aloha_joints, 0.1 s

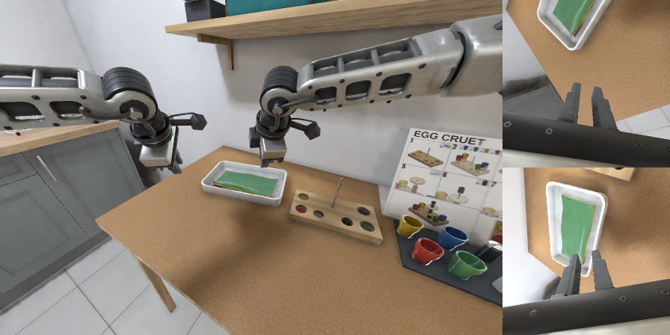R joints 126 27 -116 101 -88 66 -18, 523 -93 223, 50 1 -87, -87 -1 -50, 18. L joints 119 36 -107 104 -95 73 -21, 522 135 221, 50 0 -87, -87 0 -50, 18. Torso joints 346. Base. Head -7 31. Camera 129 -10 442, 85 -10 -52, -12 -99 0
[2.076, 0.637, -1.866, 1.818, -1.662, 1.278, -0.372, 0.16, 2.205, 0.465, -2.029, 1.760, -1.544, 1.147, -0.312, 0.16, 0.346, 0.000, 0.000, 0.000, -0.121, 0.550]

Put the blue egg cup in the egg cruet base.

[2.076, 0.638, -1.866, 1.819, -1.662, 1.277, -0.373, 0.16, 2.205, 0.465, -2.029, 1.759, -1.544, 1.147, -0.311, 0.16, 0.346, 0.006, 0.000, -0.025, -0.120, 0.550]
